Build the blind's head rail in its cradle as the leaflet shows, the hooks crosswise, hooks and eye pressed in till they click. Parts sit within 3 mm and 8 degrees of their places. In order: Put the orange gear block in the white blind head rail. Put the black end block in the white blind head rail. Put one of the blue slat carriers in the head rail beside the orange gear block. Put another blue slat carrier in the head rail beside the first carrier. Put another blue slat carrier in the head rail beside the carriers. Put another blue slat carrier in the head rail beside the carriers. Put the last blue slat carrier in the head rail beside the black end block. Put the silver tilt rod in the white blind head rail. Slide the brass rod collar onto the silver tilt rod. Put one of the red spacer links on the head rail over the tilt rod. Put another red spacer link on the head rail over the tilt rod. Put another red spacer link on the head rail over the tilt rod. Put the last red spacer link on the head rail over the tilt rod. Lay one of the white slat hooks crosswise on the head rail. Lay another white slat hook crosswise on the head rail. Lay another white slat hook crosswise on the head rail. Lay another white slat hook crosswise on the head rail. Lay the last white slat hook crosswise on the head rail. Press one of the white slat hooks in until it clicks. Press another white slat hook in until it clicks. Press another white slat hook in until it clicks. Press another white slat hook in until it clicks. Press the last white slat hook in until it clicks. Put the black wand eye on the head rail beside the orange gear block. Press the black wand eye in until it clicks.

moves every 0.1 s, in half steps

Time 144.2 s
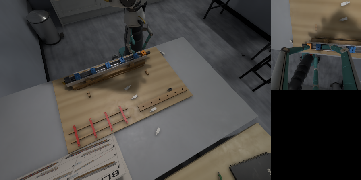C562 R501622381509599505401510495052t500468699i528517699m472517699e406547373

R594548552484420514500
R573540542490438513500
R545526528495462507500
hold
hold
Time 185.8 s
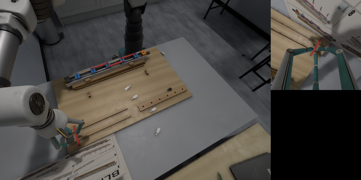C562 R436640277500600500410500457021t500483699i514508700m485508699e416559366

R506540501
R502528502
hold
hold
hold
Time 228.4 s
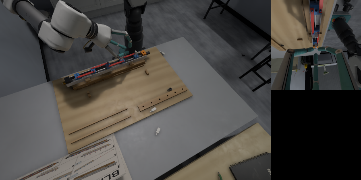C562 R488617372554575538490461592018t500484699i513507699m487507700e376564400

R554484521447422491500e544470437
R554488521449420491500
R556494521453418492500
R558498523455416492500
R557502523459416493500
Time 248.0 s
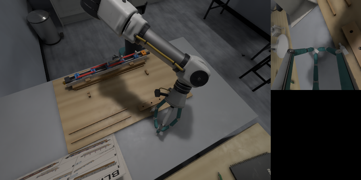C562 R524649285472582450539557572018t500485700i513508700m487508699e470553358

hold
hold
Rt500505500i496497500m504498500
hold
Rt500505500i496497500m504498500
Rt500505500i499500500m500501500
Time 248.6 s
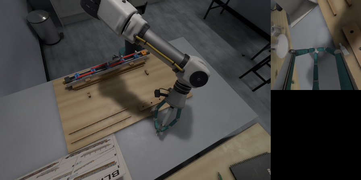C562 R524649285472582450539557572010t500490700i511505700m489506700e470553358

Rt500505500i500501500m500501500
Rt500505500
Rt500501499i496499499m503499499
Rt500504498i491495497m508496497
R501490504t500505497i489495496m510495496
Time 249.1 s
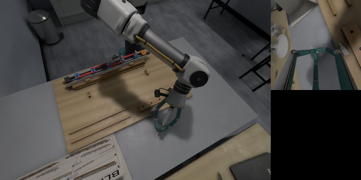C562 R524649285472582450539557572002t500496698i508503699m492504698e470553358

R501478504i491496496
R502468502t500501500i495499499m504499499
R500460502
R500464502
hold
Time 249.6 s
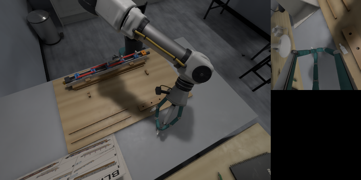C562 R524644285472582450539557572002t500496698i508504699m492504699e469550358

hold
hold
hold
R482486514505502491500
R462474527511504479500
R432458546521508464500
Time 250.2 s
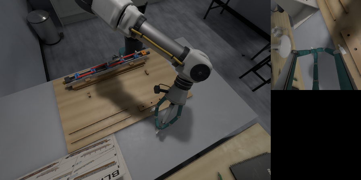C562 R522642286475584452542554573002t500496698i508504699m492504699e464549358

R410450561528510455500
R394446571535514448500
R387446576539514445500e289508542
R383450580544516443500e295526557
R383454580544514443500
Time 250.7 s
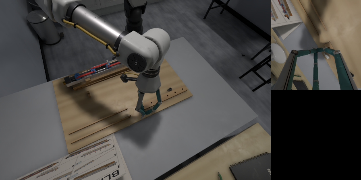C562 R504634300502596472561520577002t500496698i508504699m492504699e426547363

R381460582545516445500
R381466582547514448500
R379470581549514448500
R379472581549514450500
R379474581551514450500
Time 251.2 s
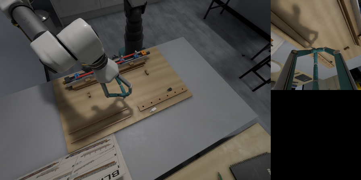C562 R483627318536593500568473569002t500496698i508504699m492504699e393558381

R381474582550514452500
R381478582552512452500
R381482582552512452500
R380490584554510454500
R380498584556508455500
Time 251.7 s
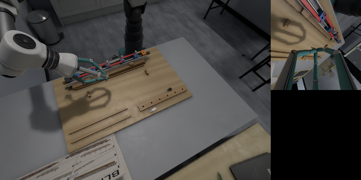C562 R461622336565572525557432547002t500496698i508504699m492504699e377565400

R385508582556506459500
R394514575551506460500
R418524560540504471500
R444528541527502479500
R473524525
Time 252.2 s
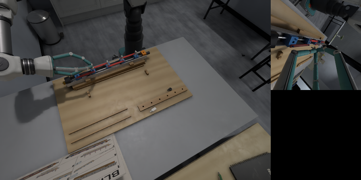C562 R443624350581543540539410520002t500496698i508504699m492504699e372567408

hold
hold
hold
hold
R503500504497500506500
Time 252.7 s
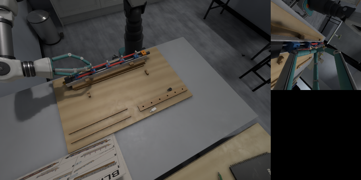C562 R442626352581541542537409517002t500496698i508504699m492504699e372567408

R507500505495500511500
R509500505492502515500
R507502505492502515500
R505506505495502511500
R501510504
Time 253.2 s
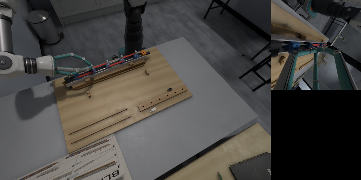C562 R443628352578549539545413520002t500496698i508504699m492504699e371567410

R500510502
R496510499
hold
hold
hold
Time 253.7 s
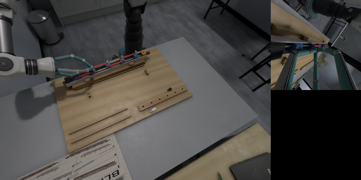C562 R442630351577550539545413521002t500496698i508504699m492504699e371567409

hold
hold
Rt500498500i498500499m502500500
Rt500492500i502502499m498502500
Rt500489501i505504500m495503501
Rt500491501i506504501m495503501
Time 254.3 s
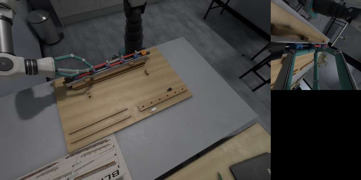C562 R442630351577550539545413521010t500489699i510505699m490506699e371567409

Ri504502501
Rm499501500
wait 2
R491484493500500502500
R489472478499502504500
R519466462499506510500
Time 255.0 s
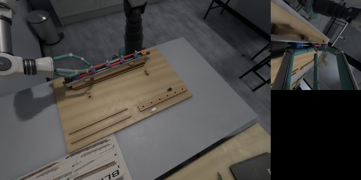C562 R441628350577550539546414520018t500485699i513507700m487508700e372567409

R561472449498512518500
R601482438497518524500
R623490433494520528500
R630498430494522528500
R634504430492524527500
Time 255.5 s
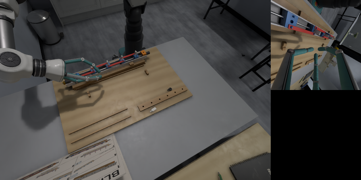C562 R457626337572562530560422516018t500485699i513507700m487508700e376567401

R634506430493526525500
R634508432493526525500
R634508430493528523500e564490425
R632510430491528523500
R632514430491528523500
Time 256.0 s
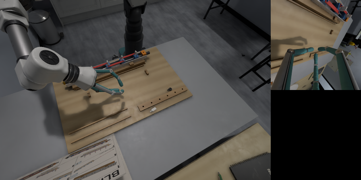C562 R482629322565575516575434507018t500485699i513507700m487508700e388566386

R632516432489528521500
R629520434490530519500
R623522437490528519500
R603520449490524515500
R580516460493520511500
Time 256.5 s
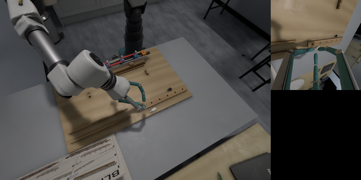C562 R506634307555583500583445496018t500485699i513507700m487508700e405563372

R549510478
R524504489
hold
hold
hold
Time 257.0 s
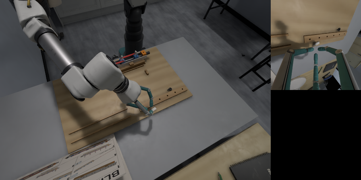C562 R512636303553585496584447493018t500485699i513507700m487508700e410562369

R501496504
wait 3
R501496504
hold
hold
R521504513e511498493
R541510523
R564518534
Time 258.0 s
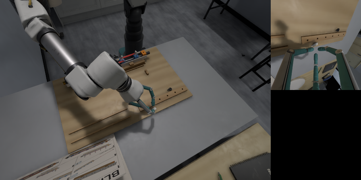C562 R515637305553585496584447493018t500485699i513507700m487508700e411562368

R572522537
R564524534
R549526526
R528526516
R515526510
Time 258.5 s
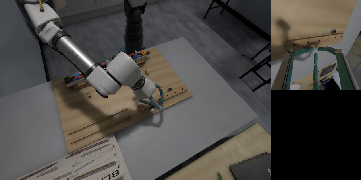C562 R526642310553585496584447493018t500485699i513507700m487508700e416563365

R502520502
R497514496
R491506489
R488502484
R486500482
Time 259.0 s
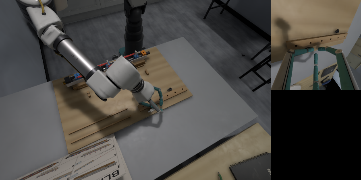C562 R525645308553585496584447493017t500486699i513507700m487508700e417564365

R486498480
R486496480
R486496482
R490492487
R491484491
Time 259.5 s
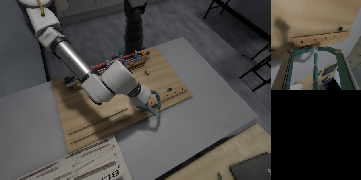C562 R522645304553585496584447493018t500485699i513507700m487508700e417565365

R485472494
R474460495
R455458492
R437460488
R429468487
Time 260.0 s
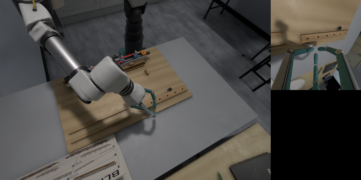C562 R514638302553585496584447493018t500485699i513507700m487508700e413563367

R431474487
R453482492
hold
R492494501500500502500
hold
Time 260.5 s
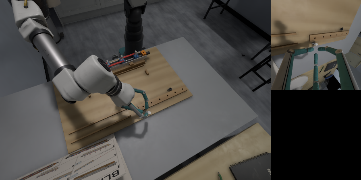C562 R507636301553585496584447493018t500485699i513507700m487508700e408563370

hold
hold
R512496503502500516500e532480484
R524496503502500533500e569458466
R542492501505500557500e626434447
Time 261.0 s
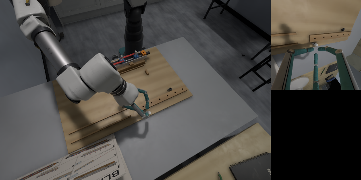C562 R508636301545589497589455493018t500485699i513507700m487508700e411560368

R554494503504500577500e677430438
R562494502506500592500e729430443
R564494500506500598500
R563494500504502597500
R561496500504502593500
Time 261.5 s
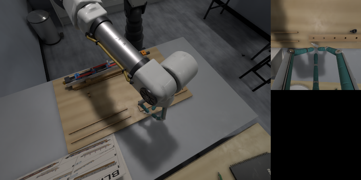C562 R515637301487599502599513492018t500485699i513507700m487508700e453548358

R554496503502502579500
R546498506502500563500
R529496508501500540500
hold
hold
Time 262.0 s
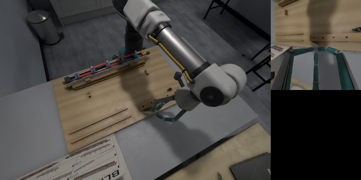C562 R520637301454589505588546492018t500485699i513507700m487508700e492557363

hold
hold
hold
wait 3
R499498506
hold
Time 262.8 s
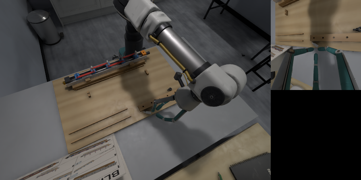C562 R520637301454589504588546492018t500485699i513507700m487508700e493558363

hold
hold
R491510511500500502500
R482524514499500504500
R474536517499500506500
R472540515
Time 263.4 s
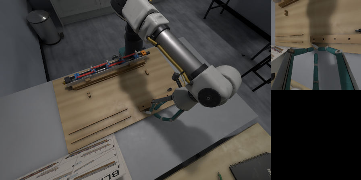C562 R518640302452588504587548492018t500485699i513507700m487508700e491557362

R476538513
R479534509
R485522506
R491512505
hold
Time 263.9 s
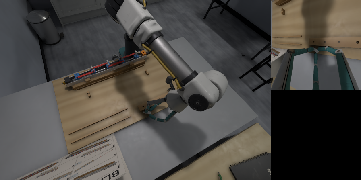C562 R514646303451587504587549492018t500485699i513507699m486508700e487559361

hold
hold
Rt500505500i496498500
hold
Rt500505500i496499500
Rt500505500i496499500
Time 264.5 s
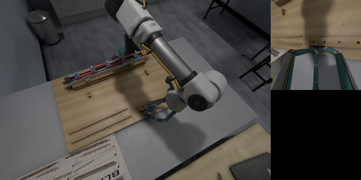C562 R514646303452587504587549492013t500488700i510505699m486508700e486559361

Rt500505500i496498500
Rt500506500i500501500
Rt500507500i501501500
Rt500508499
Rt500506497i493496498m506497498
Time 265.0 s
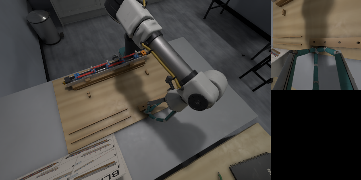C562 R514646303451587504587549492011t500491701i509506700m486508700e487559361

Rt500511495i487492495m511494496
Rm511494496
Ri489495496
Rt500506498
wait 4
Rt500502500i494498499m503501500
Rt500501500i495499499
Rt500501499
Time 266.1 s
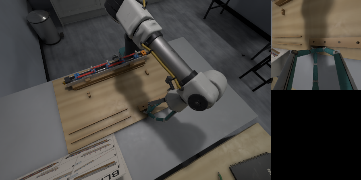C562 R514646303452587504587549492002t500495699i507502699m490504698e487559361

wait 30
R499492504
R499480504
R499468504
R499460504
R499464504t500503499i495497498
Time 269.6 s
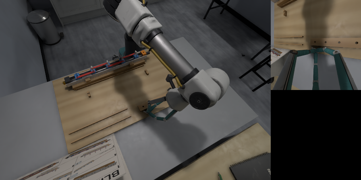C562 R514643303452587504587549492002t500496698i506503699m490505698e486556361

hold
hold
Rt500502500
hold
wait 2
R478486511505496491500
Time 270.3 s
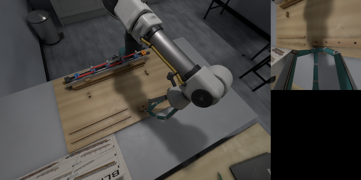C562 R514640303452587504587549492002t500496699i506503699m490505698e485555361

R453474520511494477500
R413458531517490460500
R386450542523488444500
R369446550526484435500
R360448555527484429500
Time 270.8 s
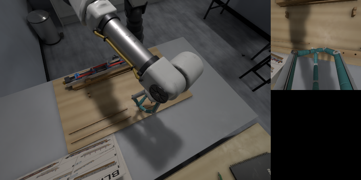C562 R500634309474596511597526502002t500496699i506503699m490505698e451545358

R358452557525482427500
R354460558524482424500
R352466558520482424500
R350472557518484426500
R350476557516484425500
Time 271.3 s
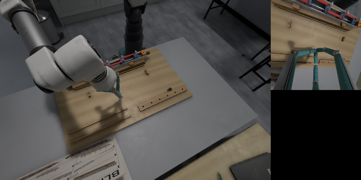C562 R474627321522594525595474515002t500496699i506503699m490505698e404553373

R352478558516486425500
R352482558514486425500
R352484558512486423500
R352492558508488422500
R354500558506490422500
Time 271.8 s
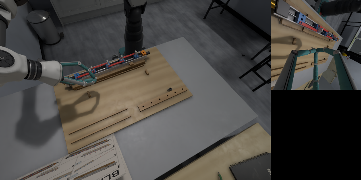C562 R448622333562570537568430519002t500496699i506503699m490505698e381564394

R358512556504492424500
R368520554503494430500
R398530543501496444500
R432534530501498462500
R465526518
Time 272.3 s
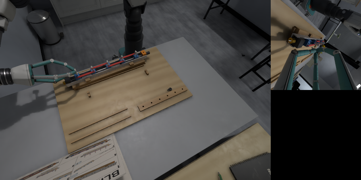C562 R426625342584536540531407519002t500496699i506503699m490505698e377569399

hold
hold
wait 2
R503498504500500500500
hold
R503496504498500502500
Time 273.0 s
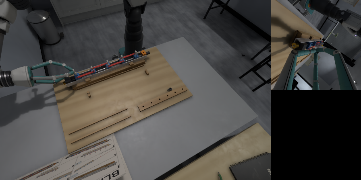C562 R424627343585533541528406519002t500496699i506503699m490505698e378570399

R505496505495500507500
R507494505494500513500
R509494505492500515500
R509494507492500517500
R509496507492500517500
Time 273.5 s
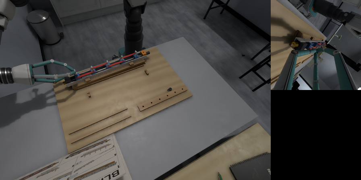C562 R425627343582542539535409523002t500496699i506503699m490505698e376569401

R509496507492500519500
R509496507492500519500
R509496505492500517500
R507496505494500515500
R505498505494500513500
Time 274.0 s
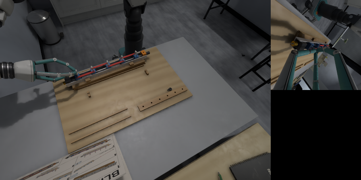C562 R426628344576553537546415527002t500496699i506503699m490505698e373567406

R504502502
R500506502
R498510502
R494508501
R492504499
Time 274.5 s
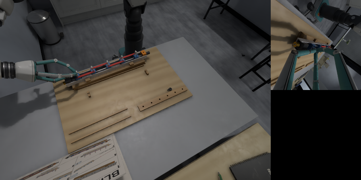C562 R425630343575556536548417528002t500496699i506503699m490505698e373567406

hold
R496500499
hold
Ri494497498m503499499
hold
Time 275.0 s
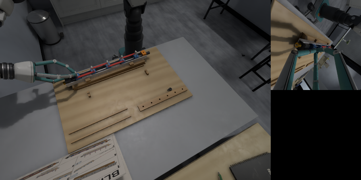C562 R424630343575556536548417528002t500496699i507503699m490505699e374567405

hold
R501496504
hold
Rt500499500i497499499m501500500
Rt500493500i503502499m499502500
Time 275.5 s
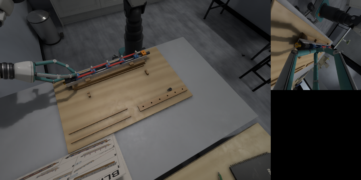C562 R424630343575556536548417528003t500495699i507503699m490505699e373567406

Rt500489501i506504500m497503501
Ri507504501
hold
Rt500499500i502501500
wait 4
R502496502
